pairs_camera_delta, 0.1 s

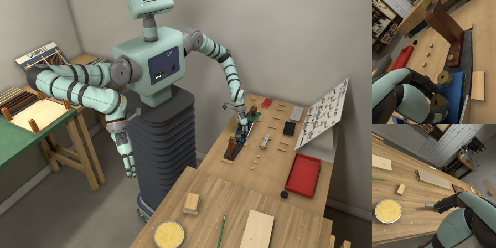R -178 128 901, 5 77 63, 29 60 -75, 81, tips 13 -10 103, 18 89 104, 3 90 105. L 312 41 1571, 5 77 64, -34 -58 74, 18, tips 14 -23 104, 20 -54 105, 5 -55 105. Base. Camera 1081, -5 -77 -63

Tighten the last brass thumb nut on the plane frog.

R: position x=+0 y=+1 z=-1 | L: position x=+2 y=-1 z=+0 rotation rx=-0.5 ry=-0.2 rz=+0.3 grip=-1 thumb thumb_x=+1 thumb_y=+1 thumb_z=+0 index index_x=+0 index_y=-1 index_z=+0 middle middle_x=+0 middle_y=-1 middle_z=+0 | base forward=+0 left=+0 turn_left=+0.0
